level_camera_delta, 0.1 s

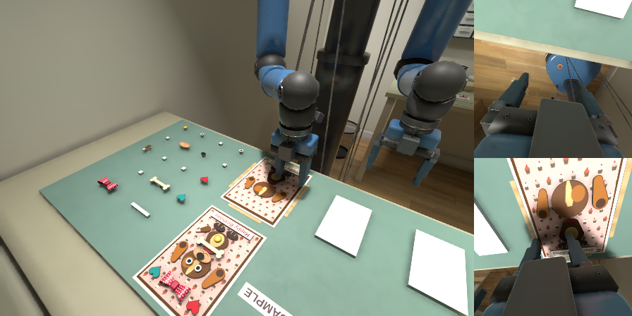R 142 389 456, 8 100 1, -80 6 59, 53. L 391 369 453, 0 100 0, -80 0 59, 94. Base. Camera 423, 1 59 81, 100 -1 0

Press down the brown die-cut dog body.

R500502500499500500500 L500500500
